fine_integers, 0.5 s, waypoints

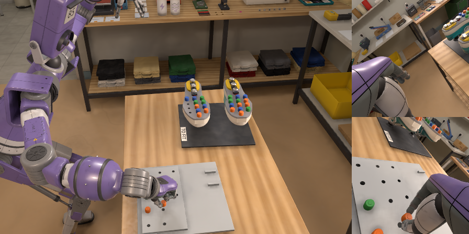R 509 -520 55, 3 2 -100, 74 67 3, 4, tips 15 33 124, 16 61 125, 6 44 68, -10 40 60. L 421 330 358, 0 0 -100, -100 0 0, 96, tips 15 12 123, 21 -106 124, 4 -106 125, -13 -107 122. Base. Camera 494 -1205 911, 7 79 -60, 100 -10 -1
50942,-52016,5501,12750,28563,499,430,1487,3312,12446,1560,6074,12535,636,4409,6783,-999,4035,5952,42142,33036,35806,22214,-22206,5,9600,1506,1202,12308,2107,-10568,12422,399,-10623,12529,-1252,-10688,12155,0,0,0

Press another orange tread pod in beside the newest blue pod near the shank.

54113,-42126,10079,12747,28576,512,0,1672,4616,12067,1741,4894,12149,640,4413,6342,-999,4135,5652,42203,32951,35787,22212,-22209,9,9600,1506,1202,12308,2107,-10568,12422,399,-10623,12529,-1252,-10688,12155,-2,10,3
